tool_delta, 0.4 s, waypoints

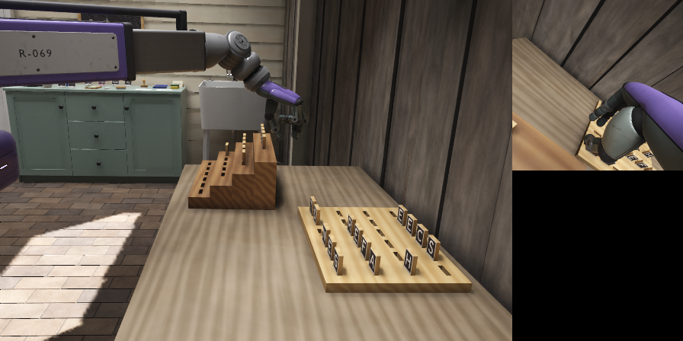R 79 201 978, 11 99 0, 99 -11 6, 20, tips 15 30 122, 24 65 123, 7 65 123, -9 31 78, -18 32 70. Base. Camera 382, 1 29 96, 100 -3 0

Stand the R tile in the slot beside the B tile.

R372569525501500502500t500500500i500500500m500500500r500500499l500500501 B500500500
